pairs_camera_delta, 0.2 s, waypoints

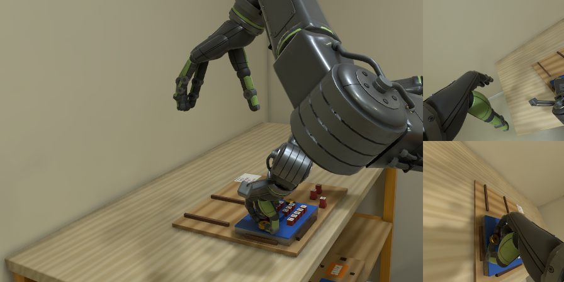R 118 197 1026, 13 91 39, -48 -28 83, 15, tips 16 26 107, 17 67 108, 6 45 63, -10 44 56, -22 42 51. L 15 -64 754, 5 96 27, 91 6 -41, 96, tips 15 12 123, 21 -106 124, 4 -106 125, -13 -107 122, -28 -104 102. Base. Camera 515, -5 -96 -27

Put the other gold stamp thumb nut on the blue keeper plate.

R: position x=+0 y=-1 z=+1 rotation rx=-2.9 ry=-21.6 rz=-9.1 grip=+2 thumb thumb_x=+0 thumb_y=-1 thumb_z=-1 index index_x=-1 index_y=+2 index_z=+0 middle middle_x=+0 middle_y=+0 middle_z=+3 ring ring_x=+0 ring_y=+0 ring_z=+1 little little_x=+0 little_y=+0 little_z=+0 | L: position x=+0 y=+0 z=+1 | base forward=+0 left=+0 turn_left=+0.0
